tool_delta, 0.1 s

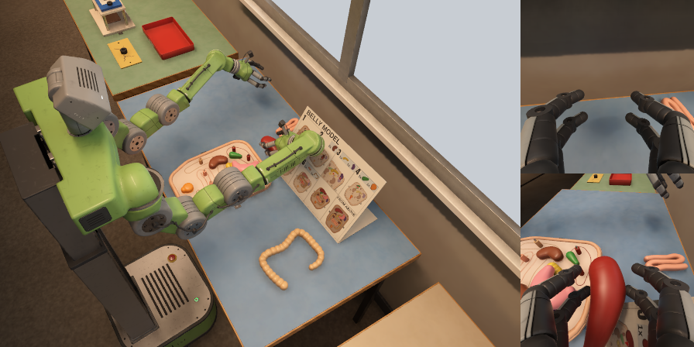R 45 1187 1061, -49 64 59, 77 0 64, 71, tips 18 -44 147, 18 43 147, -18 33 148, -18 -32 148. L 7 1174 1442, 75 59 31, 38 0 -92, 66, tips 18 41 147, 18 -41 147, -18 -38 147, -18 37 147. Base. Camera 1316, 0 79 61, 100 0 0

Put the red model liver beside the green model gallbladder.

R500500500t500500500i500500500m500486497r500514497 L500500500500500500499i500500500m500500500r500500500 B499496498
